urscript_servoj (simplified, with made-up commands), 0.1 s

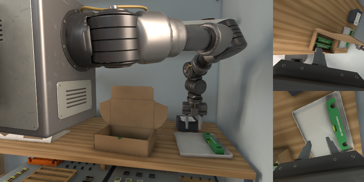R joints 100 45 -122 80 -57 5 -56, 615 -432 100, 20 1 -98, 4 -100 0, 50. L joints 111 31 -100 116 -58 7 7, 512 86 279, 19 -40 -89, 8 -90 42, 0. Torso joints 777. Base. Camera -276 -411 365, 95 29 -10, 29 -96 0
right: servoj([1.7453, 0.7911, -2.1363, 1.3979, -0.9872, 0.0828, -0.9707])
right: rq_move(140)
left: servoj([1.9401, 0.5373, -1.7427, 2.0230, -1.0126, 0.1144, 0.1136])
left: rq_move(255)
set_torso([0.777])
set_base([0.000, 0.000, 0.0000])

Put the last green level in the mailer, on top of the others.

right: servoj([1.7043, 0.7405, -2.1781, 1.1602, -0.9182, 0.2228, -1.2295])
left: servoj([1.9411, 0.5374, -1.7424, 2.0231, -1.0133, 0.1159, 0.1139])
set_base([0.000, 0.000, -0.0001])
